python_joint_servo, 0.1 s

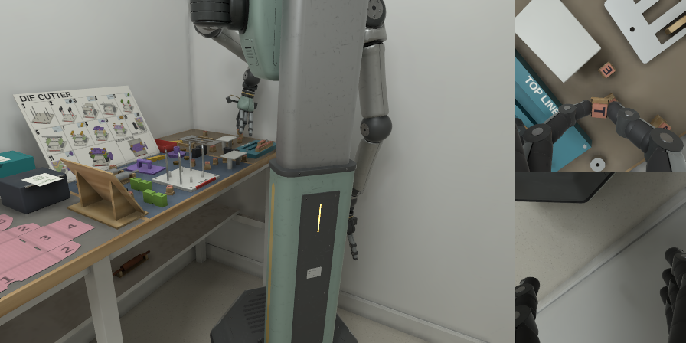R joints -16 10 -2 45 -6 -28 2, 150 -334 433, 1 -5 -100, 99 11 0, 126, tips 0 -75 145, 23 74 147, 0 74 147, -23 74 147. L joints 90 -4 -119 71 -76 6 -14, 531 28 894, 0 24 -97, 100 2 1, 13, tips 0 15 145, 23 -90 139, 0 -15 147, -23 -90 140. Torso joints 817. Base. Camera -863 419 1207, 89 -31 -34, -32 -95 2
right.servo_j([-0.287, 0.168, -0.034, 0.789, -0.111, -0.486, 0.028])
right.gripper.move(0.126)
right.move_thumb(0.000, -0.075, 0.145)
right.move_index(0.023, 0.074, 0.147)
right.move_middle(0.000, 0.074, 0.147)
right.move_ring(-0.023, 0.074, 0.147)
left.servo_j([1.574, -0.068, -2.070, 1.239, -1.332, 0.099, -0.236])
left.gripper.move(0.013)
left.move_thumb(0.000, 0.015, 0.145)
left.move_index(0.023, -0.090, 0.139)
left.move_middle(0.000, -0.015, 0.147)
left.move_ring(-0.023, -0.090, 0.140)
torso.move(0.817)
base.move(0.000, 0.000, 0.000)

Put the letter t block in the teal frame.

right.servo_j([-0.296, 0.168, -0.034, 0.807, -0.112, -0.495, 0.030])
left.servo_j([1.611, -0.109, -2.098, 1.367, -1.298, 0.216, 0.268])
left.gripper.move(0.000)
left.move_thumb(0.000, 0.010, 0.143)
left.move_index(0.023, -0.089, 0.140)
left.move_middle(0.000, -0.006, 0.144)
left.move_ring(-0.023, -0.094, 0.136)
torso.move(0.815)
